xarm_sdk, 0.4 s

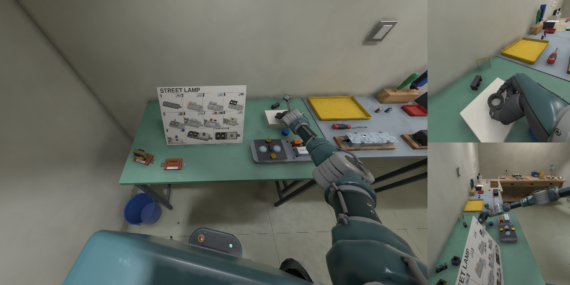R 813 -253 904, 53 37 -76, 58 -82 0, 22, tips 15 21 124, 15 71 126, 7 44 66, -9 40 59, -21 40 54. Base. Camera 126 11 1513, 56 12 -82, 20 -98 0
arm.set_servo_cartesian([812.8, -253.1, 904.2, -179.9, -40.4, 35.1])
arm.set_gripper_position(192)
arm.move_thumb(15.4, 20.9, 124.4)
arm.move_index(15.1, 71.3, 125.6)
arm.move_middle(6.6, 43.8, 66.0)
arm.move_ring(-9.3, 39.8, 59.1)
arm.move_little(-21.1, 40.3, 53.6)
base.move(0.0, 0.0, 0.0)

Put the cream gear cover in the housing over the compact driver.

arm.set_servo_cartesian([811.3, -254.3, 909.0, -179.9, -40.3, 35.1])
arm.set_gripper_position(66)
arm.move_thumb(15.6, 30.2, 123.0)
arm.move_index(16.1, 61.9, 123.9)
arm.move_middle(6.6, 45.6, 62.6)
arm.move_ring(-10.1, 42.7, 55.9)
arm.move_little(-21.6, 42.1, 50.6)
base.move(0.1, 0.0, 0.0)
